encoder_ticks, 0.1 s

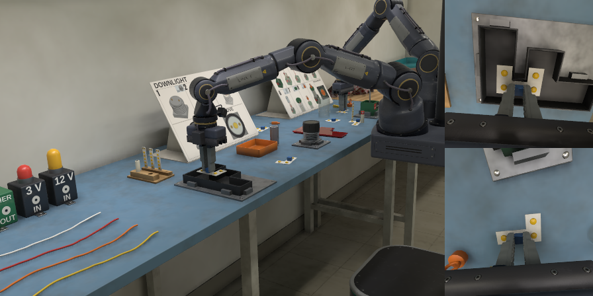R joints 9 43 -17 85 -10 46 -5, 508 -371 18, 0 0 -100, 15 99 0, 13. L joints 49 55 -12 32 -2 77 35, 420 713 54, 0 0 -100, -100 0 0, 13. Torso joints 468. Base. Camera -459 1728 486, 61 -75 -27, -79 -62 -6
2149,2538,1858,3019,1933,2573,1985,13,2605,2675,1907,2411,2031,2924,2449,13,468,0,0,2048

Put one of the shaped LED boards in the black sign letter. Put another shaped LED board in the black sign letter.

2149,2538,1858,3019,1933,2573,1985,7,2606,2679,1908,2411,2031,2919,2450,7,468,0,0,2048
